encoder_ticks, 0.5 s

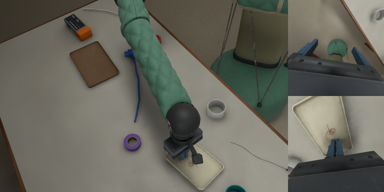R joints 94 23 -102 71 -84 81 -14, 958 -90 19, 0 0 -100, 87 -49 0, 4. L joints 108 51 -87 122 108 -98 72, 614 186 260, 0 0 -100, 0 -100 0, 110. Torso joints 528. Camera 1341 57 885, -50 -33 -80, -43 90 -11
3117,2315,891,2853,1097,2972,1889,4,3278,2634,1054,3437,3278,933,2870,110,528

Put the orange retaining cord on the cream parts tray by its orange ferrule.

3116,2315,891,2852,1097,2973,1888,18,3278,2634,1054,3437,3278,933,2870,110,528
